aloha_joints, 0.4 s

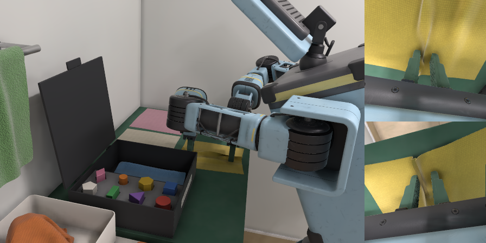R joints 116 37 -110 129 -105 75 -104, 356 -134 13, 0 0 -100, -31 95 0, 21. L joints 114 -4 -104 69 90 -76 92, 510 -78 13, 1 0 -100, -31 95 0, 18. Torso joints 395. Base. Camera -6 925 629, 45 -80 -40, -86 -51 6
[1.981, -0.072, -1.807, 1.201, 1.575, -1.327, 1.598, 0.16, 2.031, 0.647, -1.918, 2.256, -1.825, 1.305, -1.808, 0.19, 0.395, 0.000, 0.000, 0.000]

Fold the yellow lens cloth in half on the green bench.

[1.977, -0.073, -1.810, 1.197, 1.572, -1.324, 1.597, 0.11, 2.026, 0.647, -1.921, 2.254, -1.833, 1.302, -1.809, 0.10, 0.394, 0.000, 0.000, 0.000]
